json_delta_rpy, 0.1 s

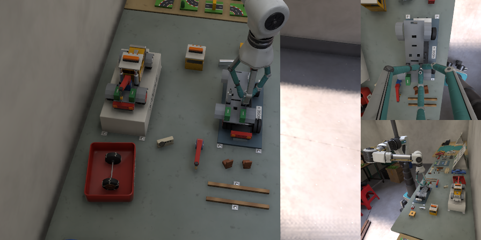R 491 -258 106, 2 1 -100, -97 25 -1, 6, tips 0 -10 198, 8 4 199, -8 4 199. Camera 372 553 1016, 22 -58 -79, -92 -39 3

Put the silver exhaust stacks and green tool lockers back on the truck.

{"arm": {"position": {"x": -1.3, "y": -0.2, "z": -3.5}, "grip": 0.07}}
